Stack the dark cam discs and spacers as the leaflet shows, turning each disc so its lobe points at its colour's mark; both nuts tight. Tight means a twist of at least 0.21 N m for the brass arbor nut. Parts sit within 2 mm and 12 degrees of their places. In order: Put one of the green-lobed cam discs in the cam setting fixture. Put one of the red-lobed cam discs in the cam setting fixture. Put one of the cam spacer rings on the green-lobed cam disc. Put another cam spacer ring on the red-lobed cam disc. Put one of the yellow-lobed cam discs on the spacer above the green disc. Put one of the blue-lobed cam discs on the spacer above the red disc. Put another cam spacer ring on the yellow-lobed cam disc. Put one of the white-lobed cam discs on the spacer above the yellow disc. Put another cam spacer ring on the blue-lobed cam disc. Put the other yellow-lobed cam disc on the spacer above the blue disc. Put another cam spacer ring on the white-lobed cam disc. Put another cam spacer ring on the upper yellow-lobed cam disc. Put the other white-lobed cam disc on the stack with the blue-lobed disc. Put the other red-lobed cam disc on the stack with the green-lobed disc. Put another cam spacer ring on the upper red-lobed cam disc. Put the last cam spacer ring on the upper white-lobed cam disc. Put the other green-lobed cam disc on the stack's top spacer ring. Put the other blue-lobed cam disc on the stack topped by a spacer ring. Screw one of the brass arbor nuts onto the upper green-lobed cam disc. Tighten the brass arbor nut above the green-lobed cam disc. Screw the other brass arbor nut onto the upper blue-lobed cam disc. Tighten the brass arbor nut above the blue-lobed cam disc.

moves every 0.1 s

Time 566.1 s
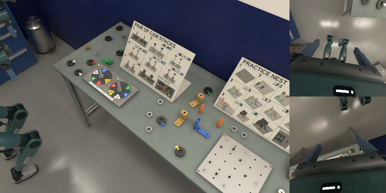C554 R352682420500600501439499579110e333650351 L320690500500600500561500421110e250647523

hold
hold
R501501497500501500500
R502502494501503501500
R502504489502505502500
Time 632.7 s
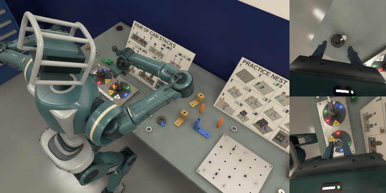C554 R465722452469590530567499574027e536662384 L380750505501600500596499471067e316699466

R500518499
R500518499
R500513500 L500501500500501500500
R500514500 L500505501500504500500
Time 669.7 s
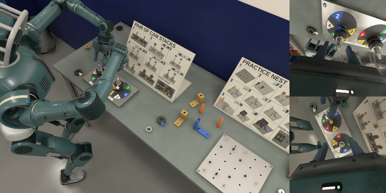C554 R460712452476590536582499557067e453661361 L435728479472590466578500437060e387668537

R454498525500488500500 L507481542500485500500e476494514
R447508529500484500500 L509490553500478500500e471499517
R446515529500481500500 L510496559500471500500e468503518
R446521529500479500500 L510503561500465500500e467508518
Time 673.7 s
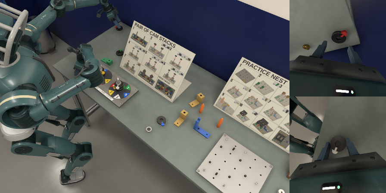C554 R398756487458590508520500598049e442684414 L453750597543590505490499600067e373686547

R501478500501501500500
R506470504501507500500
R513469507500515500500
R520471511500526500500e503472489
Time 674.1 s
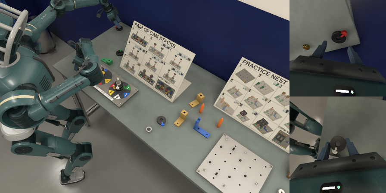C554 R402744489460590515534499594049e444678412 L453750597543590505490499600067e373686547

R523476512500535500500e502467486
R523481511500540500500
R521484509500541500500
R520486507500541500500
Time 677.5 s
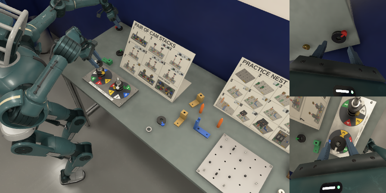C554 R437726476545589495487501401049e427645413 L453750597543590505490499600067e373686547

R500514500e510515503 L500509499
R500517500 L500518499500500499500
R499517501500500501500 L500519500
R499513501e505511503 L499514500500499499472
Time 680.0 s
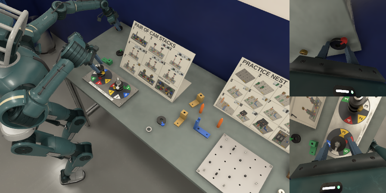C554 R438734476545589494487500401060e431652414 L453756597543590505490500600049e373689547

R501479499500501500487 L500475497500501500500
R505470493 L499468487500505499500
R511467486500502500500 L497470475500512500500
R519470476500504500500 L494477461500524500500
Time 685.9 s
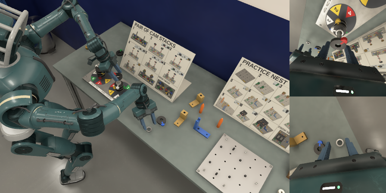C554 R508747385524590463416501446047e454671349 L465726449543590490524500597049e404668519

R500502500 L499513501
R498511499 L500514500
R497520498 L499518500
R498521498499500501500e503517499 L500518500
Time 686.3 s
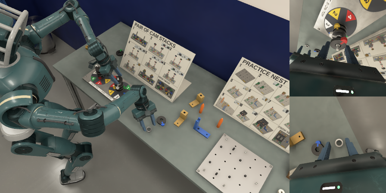C554 R508751385525590463416501446047e454673349 L465733450543590489524500597049e405671520

R500515499499500501471e502516498 L500513500
R500508499500500500500e501508499 L500506500
hold
hold
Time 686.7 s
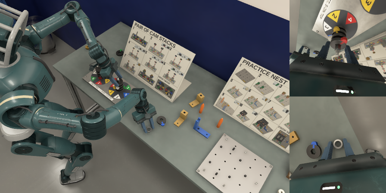C554 R508756384524589462416500446030e455677348 L465736450543590489524500597049e405673520

hold
hold
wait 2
L500501500500500500511
hold
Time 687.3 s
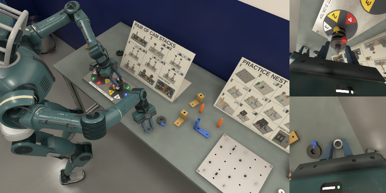C554 R508756384524590462416500446029e455677348 L465736450543590489524500597055e405673520

hold
hold
R500494500 L499494500e499493499
R500483501 L499483501
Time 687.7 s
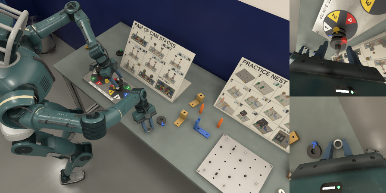C554 R508755384524589462416500446029e455677348 L465736450543590489524500597060e405672519

R498467503500498500500 L497471504500497500487
R494454506500494500500 L492464510500492501500
R487447512500488500500 L484463519500485502500
R479448521500482500500 L475467529501477503500
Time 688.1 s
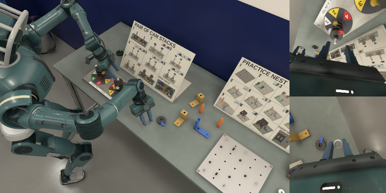C554 R505738387527590465421500438029e452669345 L462722454543590494513500599047e401665522

R471454529500475500500 L470475536500469504500e479477512
R465462536500468500500 L468483538499464505500e479479511
R461471539500463501500 L469489538499460506500
R460479540500460501500 L470493536499459506500
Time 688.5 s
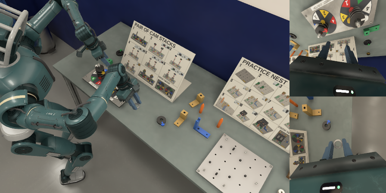C554 R491721401539590480455500411029e448660342 L449714469535593512465501594047e393657527

R462485540500459500500e494489497 L472496533498459505500
R463489539500459500500 L474498532497459504500
R463491538500459501500 L475499531496459504500e484496511
R463494537500459501500 L476500529495459504500e482497512
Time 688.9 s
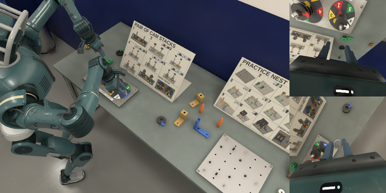C554 R475716418544590505513499401029e447657341 L437712482518596523419501558047e386655531

R464495537501459500500 L476500528495459503500
R464496537501459500500 L476500528495460502500
R463497538500459501500 L477500528495460501500
R461498540500459501500e507502516 L477501528495459500500e472505518
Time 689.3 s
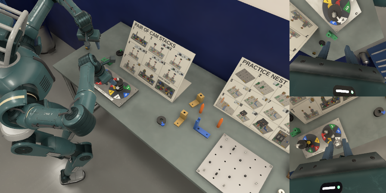C554 R460714433534590528566499425029e448658343 L427712494502598521400501504047e377656538

R459498542500459500500e508501522 L477502529495459499500e468506518
R457499544500459500500e510503528 L476501529495460499500
R455500546500462501500e510504537 L475502529495460498500
R455500547501467501500 L474502530495460497500
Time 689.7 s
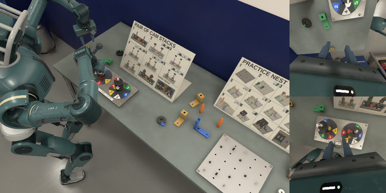C554 R442714452512590542596499473029e452658356 L417713506494599512415501447047e362660546

R455500545501473500500 L473502532496460496500
R457500543501480500500 L472503535497460496500
R464501536500488500500 L469503538497460496500
R474500526500495500500 L464503542498461496500
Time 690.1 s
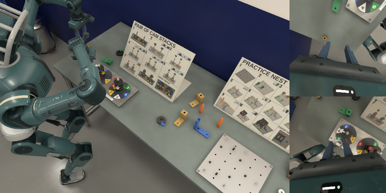C554 R425714470499590543600499504029e452659376 L405714520496600502458500409047e341671551

R485500515501498500500 L463503544499466496500
R494500506 L464503543500474497500
R499500501 L470502537500484498500
L477502527500492499500
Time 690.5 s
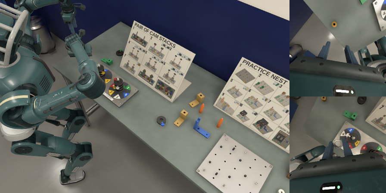C554 R421714474498590544600499506029e451659381 L390716537500600500497500400047e321687550

L486500516
L494500507501500501500
hold
hold
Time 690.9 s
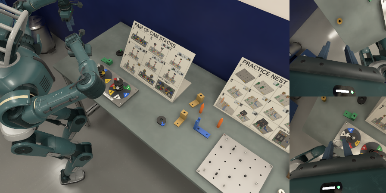C554 R421714474498590544600499505029e451659381 L387716541500600500499500400047e318690549

hold
B501500497
B504499487
B508497472
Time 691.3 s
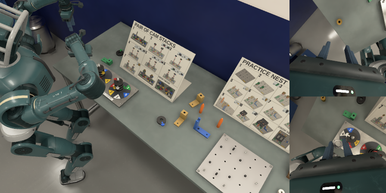C554 R422714473499590544600499504029e451659380 L389716541500600500498500400047e320690550

B512495457
B515494445
B518494435
B520493428
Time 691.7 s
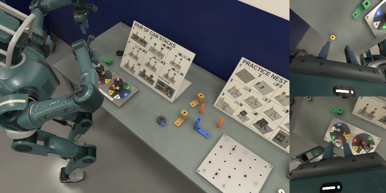C554 R436714461506590544599499489029e451659364 L413716533500600500482500402047e347689552

B521492424
B521491424
B520492427
B519493434
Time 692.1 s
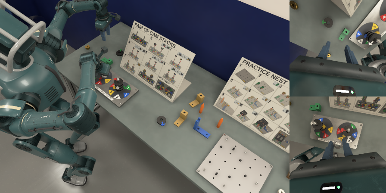C554 R453714440515590542595499468029e446659343 L447716516500600500461500408047e386689549

L500500501 B516494443
B513496455
B508497468
B504499483
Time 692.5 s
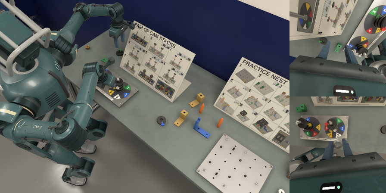C554 R461714426521590539589499455029e441659330 L465716502500600500449500414047e410689543

hold
hold
hold
hold
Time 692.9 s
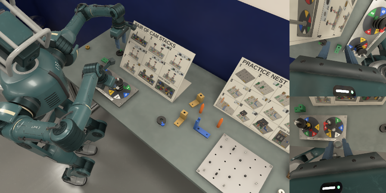C554 R461714425521590539589499454029e441659330 L466716501500600500448500414047e411689542

R500500501 L501499499
R502503508 L509496494500499500500
R504506517 L519492488501496501500
R506511528 L530486482502488503500
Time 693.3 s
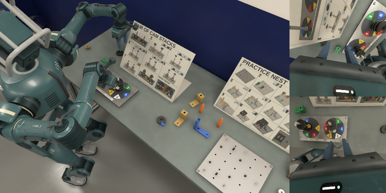C554 R462715428521590539589499454029e442659333 L470714498500600501450501413047e415686541

R508514537 L538480478502479506500
R509514541 L542478478502470508500
R508512539 L542478481502464509500e544463469
R506509530 L538479485501461510500
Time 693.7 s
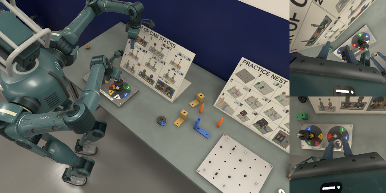C554 R465721444521590538589499454029e446662349 L487706490488599502487500401047e434670531

R504505520 L535479488500460511500
R503501510 L532482491498460511500
R501500504500500500500 L531482492496460510500
L530482494495460509500
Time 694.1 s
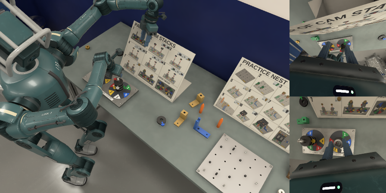C554 R467722450521590538589499454029e447664355 L501697486474596488544500410047e447663519

L530483496494460508500e517493478
L530484498493461508500e513494479
L530483500491461506500
L531483502490460505500
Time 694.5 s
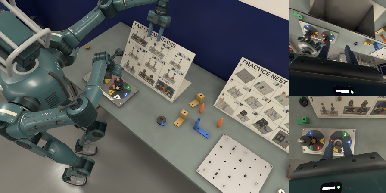C554 R467722450521590538589499454029e447664355 L513690485477590463586501448047e454661510

L532484505490460504500
L533486509489460502500
L533489514489461500500
R500500500 L531495521489463499500
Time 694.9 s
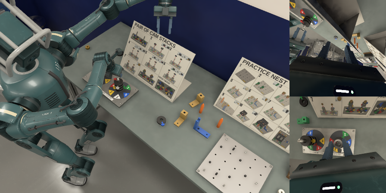C554 R467722450521590538589499454029e447664355 L527684488502582443600500504047e455662508

L527503526490465498500e484507526
L520516532492467497500e472512539
L512528536493470496500e464520545
L502542537494478496500e465526541
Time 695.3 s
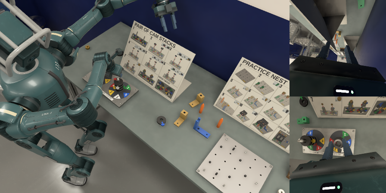C554 R467722449521590538589499454029e447664355 L535690501533574441587500549047e446668522

R500500500 L495551535496486497500
L489557531
L486557527500498499500
L486550521
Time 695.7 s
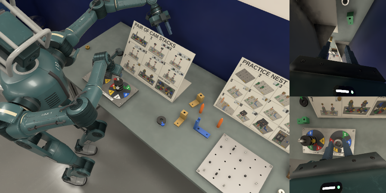C554 R467722449521590538589499454029e446664354 L532712514542571444580500560047e435679532

L488541515500500500500
L493537508
L497540504
L499548501e504507498
